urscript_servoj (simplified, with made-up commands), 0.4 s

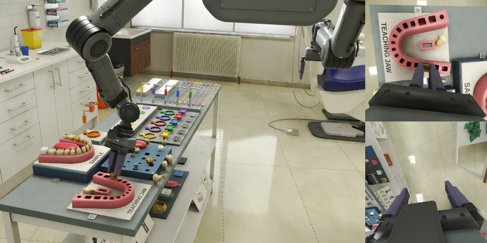R joints 32 -2 -3 69 2 -101 2, 605 -213 305, 0 0 -100, 0 -100 0, 94. L joints -45 37 1 90 -50 -54 45, -3 455 63, -36 13 -92, 25 97 4, 17. Torso joints 785. Base. Camera -1032 -28 690, 91 22 -37, 24 -97 3
right: servoj([0.5574, -0.0293, -0.0609, 1.2102, 0.0359, -1.7683, 0.0320])
right: rq_move(0)
left: servoj([-0.7813, 0.6503, 0.0223, 1.5769, -0.8677, -0.9357, 0.7914])
left: rq_move(210)
set_torso([0.785])
set_base([0.000, 0.000, 0.0000])

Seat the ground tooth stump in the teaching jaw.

left: servoj([-0.7527, 0.6454, -0.0060, 1.5323, -0.8353, -0.9234, 0.7609])
left: rq_move(219)
set_base([0.000, 0.000, 0.0001])
